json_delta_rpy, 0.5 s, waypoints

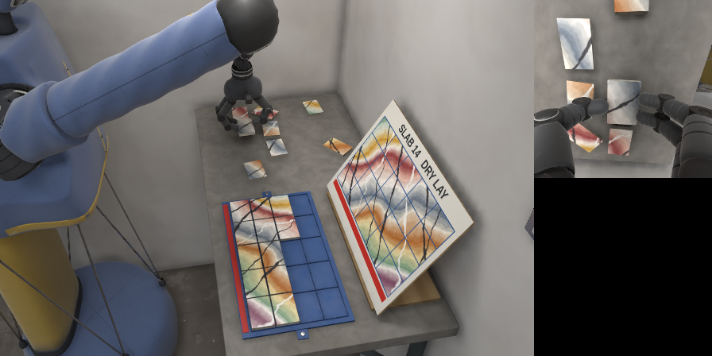R 584 152 881, 0 0 -100, -100 -10 0, 41, tips 0 -33 159, 15 31 160, -15 31 160. Base. Camera 539 -1137 1810, 6 74 -66, 100 -10 -1

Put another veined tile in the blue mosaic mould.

{"arm": {"position": {"x": 31.6, "y": -178.4, "z": 11.0}, "rotation": {"roll": -0.1, "pitch": 0.2, "yaw": -0.3}, "grip": 0.17, "thumb": {"thumb_x": 0.0, "thumb_y": 8.2, "thumb_z": -3.2}, "index": {"index_x": 0.0, "index_y": -5.9, "index_z": -2.0}, "middle": {"middle_x": 0.0, "middle_y": -5.8, "middle_z": -2.0}}}
